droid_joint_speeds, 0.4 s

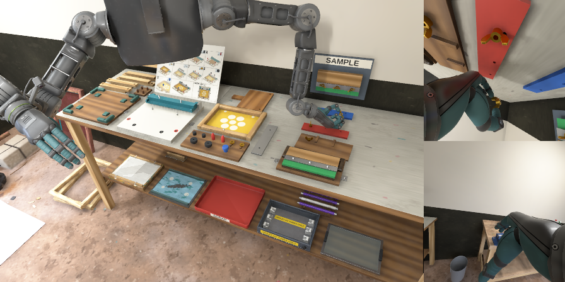R joints 44 36 -16 94 76 -70 1, 630 -201 429, 9 51 -86, 84 43 34, 96, tips 15 -12 123, 21 106 124, 4 106 125, -13 107 122. L joints -17 84 -55 97 -9 -78 22, 171 735 82, -19 97 12, -63 -22 75, 17, tips 18 -24 107, 18 -68 108, 7 -45 63, -10 -43 56. Torso joints 515. Base. Camera 1230 104 869, -79 3 -62, 11 99 -9

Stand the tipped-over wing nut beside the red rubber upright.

[0.00, 0.00, 0.00, 0.00, 0.00, 0.00, 0.00, 0.00, 0.000, 0.000, 0.000, 0.000, 0.000, 0.000, 0.000, 0.000, 0.000, 0.000, 0.000, 0.000, 0.01, -0.12, 0.18, 0.00, 0.24, -0.17, 1.02, 0.98, 0.000, 0.000, 0.000, 0.000, 0.000, 0.000, 0.000, 0.000, 0.000, 0.000, 0.000, 0.000, 0.000, 0.000, 0.000, 0.000]
